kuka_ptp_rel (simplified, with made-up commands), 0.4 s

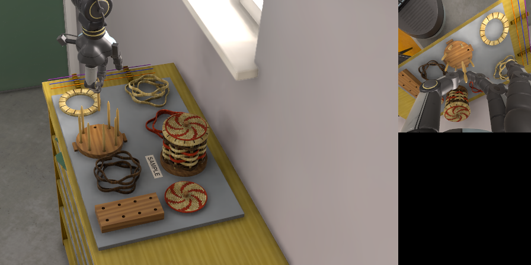R joints -12 49 4 121 7 6 -43, 585 161 229, 5 8 -100, 63 77 9, 1, tips 0 -13 175, 30 99 175, 0 12 177, -30 95 176. Torso joints 857. Base. Camera 119 -1235 1315, 38 66 -65, 89 -45 7

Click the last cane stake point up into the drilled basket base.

PTP_REL {A1 -3.58, A2 8.06, A3 0.06, A4 -4.74, A5 1.32, A6 -3.83, A7 -0.43}
GRIP(0.0)
